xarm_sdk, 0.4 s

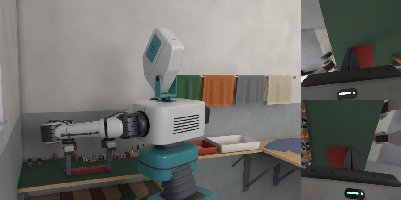R 426 89 28, 7 -2 -100, -94 34 -7, 2. L 500 298 26, 6 -2 -100, 94 -34 7, 4. Base. Camera -870 912 609, 75 -65 -13, -65 -76 2
right.set_servo_cartesian([426.3, 89.0, 27.6, -175.9, 0.2, -110.2])
right.set_gripper_position(14)
left.set_servo_cartesian([500.1, 298.2, 26.0, 176.1, -0.1, 70.4])
left.set_gripper_position(29)
base.move(0.0, 0.0, 0.0)

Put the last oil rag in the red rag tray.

right.set_servo_cartesian([433.3, 86.2, 62.6, -175.4, 0.2, -110.2])
right.set_gripper_position(0)
left.set_servo_cartesian([506.7, 295.9, 61.3, 175.5, -0.1, 70.0])
left.set_gripper_position(0)
base.move(-0.1, 0.0, 0.0)
